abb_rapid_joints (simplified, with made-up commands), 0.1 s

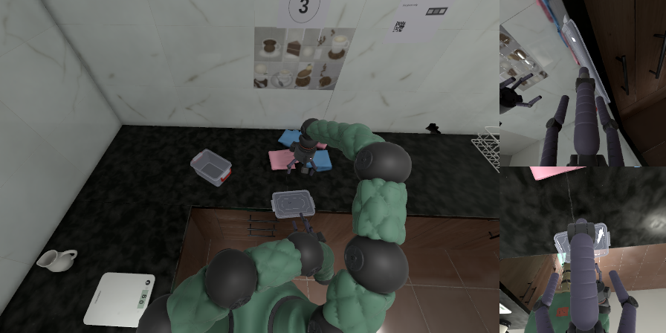R joints 0 39 12 76 -25 56 -12, 619 -204 1054, 0 0 -100, 45 -89 0, 102. L joints -62 77 40 64 77 -82 -108, 436 -219 902, 95 20 -23, -22 -5 -97, 56. Torso joints 338. Camera 50 -1 1801, 61 3 -79, 4 -100 0
T_ROB_R: MoveAbsJ [0.0,38.9,12.2,75.9,-24.8,55.7,-11.9], v10, fine, tool0;
T_ROB_R: g_MoveTo 101.9;
T_ROB_L: MoveAbsJ [-62.0,77.5,39.5,64.1,77.5,-81.9,-108.4], v10, fine, tool0;
T_ROB_L: g_MoveTo 55.7;
Set_torso [337.6];

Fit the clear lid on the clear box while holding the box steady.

T_ROB_R: g_MoveTo 102.0;
T_ROB_L: MoveAbsJ [-62.0,77.5,39.5,64.1,77.2,-82.0,-108.4], v10, fine, tool0;
